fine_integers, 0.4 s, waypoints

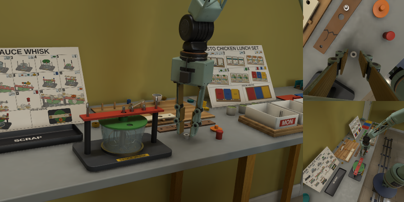R -3 -619 899, 0 0 -100, -50 87 0, 36. Base. Camera 651 259 1303, -48 -83 -28, -87 48 6
-293,-61929,89874,-8101,30334,22,3596,0,0,0

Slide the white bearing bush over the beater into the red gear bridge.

-282,-61878,89055,-8099,30342,-24,3595,5,-4,2
